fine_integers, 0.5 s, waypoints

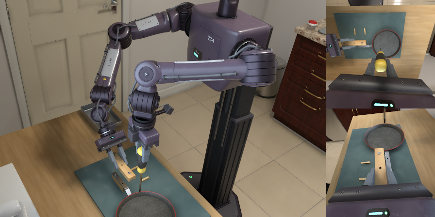R 535 88 79, -8 73 -68, 99 10 0, 30. L 543 264 291, 0 0 -100, 0 100 0, 29. Base. Camera 925 927 1042, -45 -67 -60, -86 51 7
53509,8770,7946,-16334,-18043,-7100,2959,54339,26402,29056,-31,-31409,27,2855,0,0,0

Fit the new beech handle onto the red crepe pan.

54536,8940,7788,-16336,-18036,-7107,0,54351,26408,29075,-30,-31406,32,46,-6,3,0
